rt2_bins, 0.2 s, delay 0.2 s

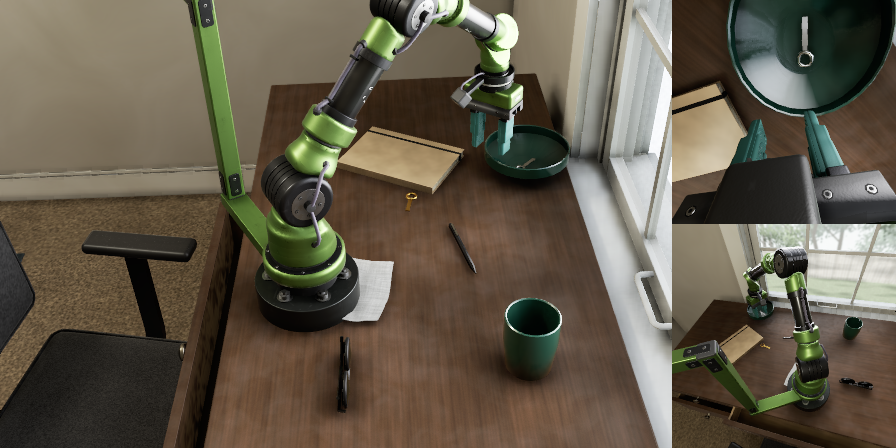R 443 106 85, 0 0 -100, 40 -92 0, 44. Camera -398 -963 950, 34 71 -61, 88 -47 -7

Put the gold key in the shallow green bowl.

0 92 133 124 129 129 140 137
